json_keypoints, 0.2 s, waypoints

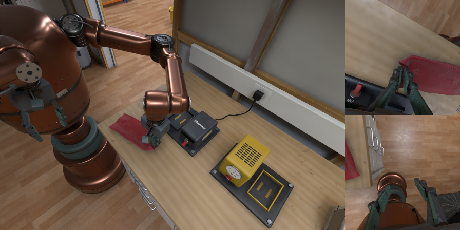R 356 -39 1052, 4 -17 -98, 23 -96 17, 75. L 578 241 907, -7 -2 -100, -98 -19 8, 6. Camera 878 34 1557, -43 44 -78, 69 73 3
{"right": {"points": [351.7, -18.6, 1170.0, 345.3, 6.5, 1043.6, 367.6, -84.4, 1060.1]}, "left": {"points": [586.6, 243.5, 1026.5, 565.1, 238.9, 907.8, 590.5, 243.7, 905.9]}}

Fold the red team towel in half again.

{"right": {"points": [352.1, -18.1, 1169.9, 345.5, 7.0, 1043.5, 368.9, -83.6, 1060.0]}, "left": {"points": [574.2, 242.2, 1041.8, 552.7, 237.7, 923.2, 576.9, 242.3, 921.2]}}
